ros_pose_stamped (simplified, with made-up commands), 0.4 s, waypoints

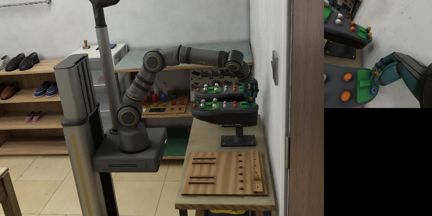R 567 53 193, 0 -1 -100, 65 76 -1, 12, tips 12 25 104, 20 50 105, 5 50 105. Base. Camera 515 -1448 790, -20 90 -38, 98 17 -11
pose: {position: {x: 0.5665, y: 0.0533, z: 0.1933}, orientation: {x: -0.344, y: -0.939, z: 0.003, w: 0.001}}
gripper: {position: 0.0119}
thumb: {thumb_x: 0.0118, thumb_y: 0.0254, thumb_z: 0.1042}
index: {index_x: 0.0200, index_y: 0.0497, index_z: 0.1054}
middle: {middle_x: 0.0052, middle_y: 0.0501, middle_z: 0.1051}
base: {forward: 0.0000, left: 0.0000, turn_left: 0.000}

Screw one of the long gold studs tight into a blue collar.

pose: {position: {x: 0.5655, y: 0.0532, z: 0.1929}, orientation: {x: -0.740, y: -0.673, z: 0.005, w: 0.000}}
gripper: {position: 0.0000}
thumb: {thumb_x: 0.0138, thumb_y: 0.0334, thumb_z: 0.1022}
index: {index_x: 0.0191, index_y: 0.0460, index_z: 0.1038}
middle: {middle_x: 0.0052, middle_y: 0.0461, middle_z: 0.1031}
base: {forward: 0.0001, left: 0.0001, turn_left: 0.000}
